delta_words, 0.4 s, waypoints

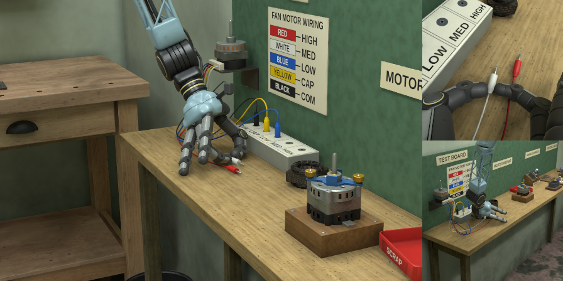R 34 514 1524, 44 76 -48, -65 -9 -75, 9, tips 0 -20 157, 30 121 160, 0 12 160, -30 127 155. Camera 522, -1 29 96, 100 3 0

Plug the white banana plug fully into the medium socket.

R left 1 down 4 near 3 tipaway 0 close 9t500506497i500499500m500487493r500493506
